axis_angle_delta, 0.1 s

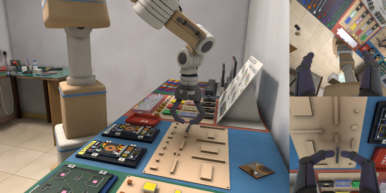R 293 -410 838, 0 0 -100, -69 72 0, 14, tips 0 -16 130, 0 15 131. L 397 99 1287, 0 0 -100, 0 -100 0, 126, tips 0 75 146, 0 -74 147. Base. Camera -168 -1044 1145, 41 88 -26, 91 -42 0

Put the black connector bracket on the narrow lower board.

right position: 0.0 0.0 -1.6; rotation: -0.45 -0.70 -0.56 0.1; gripper: 1.5; thumb: 0.0 0.0 0.0; index: 0.0 0.1 0.0
left position: 0.0 0.0 0.0; rotation: -0.90 -0.44 -0.01 0.1
base: 0.0 0.0 0.0
